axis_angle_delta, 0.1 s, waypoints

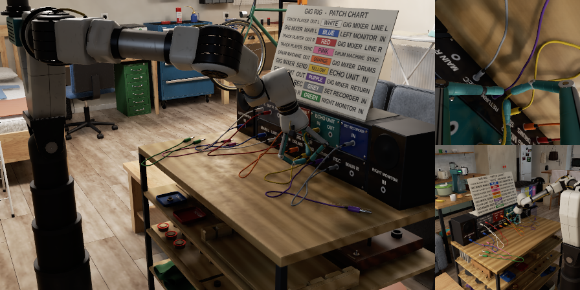R 715 -296 29, 42 0 -91, -30 95 -14, 18, tips 0 -14 167, 12 7 167, -16 8 165. Base. Camera -212 -1421 569, 45 84 -31, 88 -48 -2

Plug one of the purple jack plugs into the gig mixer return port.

position: -2.8 0.1 2.0; rotation: 0.16 0.99 -0.01 0.9; gripper: 1.8; thumb: 0.0 0.0 0.0; index: 0.0 0.0 0.0; middle: 0.2 0.0 0.2
base: 0.0 -0.1 0.0
